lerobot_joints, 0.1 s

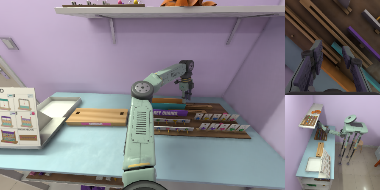R joints -10 104 92 60 64 89 -94, 805 -287 121, -10 -23 -97, -68 73 -10, 40. Torso joints 609. Base. Head 3 36. Camera 243 4 555, 81 4 -59, 5 -100 0
{"j1.pos": -9.5, "j2.pos": 104.1, "j3.pos": 91.5, "j4.pos": 59.6, "j5.pos": 64.2, "j6.pos": 89.3, "j7.pos": -93.7, "grip.pos": 34, "t1.pos": 609.5, "forward.pos": 0.0, "left.pos": 0.0, "turn_left.pos": 0.0, "pan.pos": 2.9, "tilt.pos": 35.9}

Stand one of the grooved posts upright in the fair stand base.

{"j1.pos": -11.4, "j2.pos": 103.8, "j3.pos": 90.8, "j4.pos": 64.0, "j5.pos": 62.2, "j6.pos": 84.0, "j7.pos": -108.2, "grip.pos": 34, "t1.pos": 609.5, "forward.pos": 0.0, "left.pos": 0.1, "turn_left.pos": 0.0, "pan.pos": 2.9, "tilt.pos": 35.9}
